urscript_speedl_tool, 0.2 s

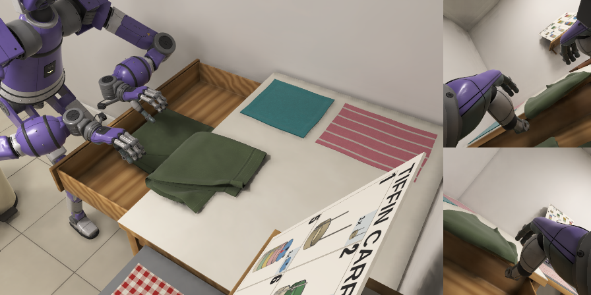R -291 880 914, 61 70 -37, 60 -72 -36, 66, tips 15 6 124, 21 88 126, 4 88 125, -12 88 122. L -248 875 1113, 70 57 -43, -48 82 30, 68, tips 15 -5 124, 22 -88 125, 4 -88 125, -13 -89 121. Base. Camera 1744, -2 68 73, 100 3 0

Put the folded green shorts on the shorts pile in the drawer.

speedl(in_tool([0.013, -0.008, 0.034, -0.06, 0.00, -0.01]), a=5) # right
rq_move(74) # right
set_thumb([0.000, -0.010, 0.000]) # right
set_index([0.000, 0.000, 0.000]) # right
set_middle([0.000, 0.000, 0.000]) # right
set_ring([0.000, 0.000, 0.000]) # right
speedl(in_tool([0.006, -0.028, 0.114, -0.18, 0.01, -0.03]), a=5) # left
rq_move(71) # left
set_thumb([0.000, 0.000, 0.000]) # left
set_index([-0.005, -0.004, 0.000]) # left
set_middle([0.000, 0.000, 0.000]) # left
set_ring([0.000, 0.000, 0.000]) # left
set_base([0.000, 0.000, 0.00])
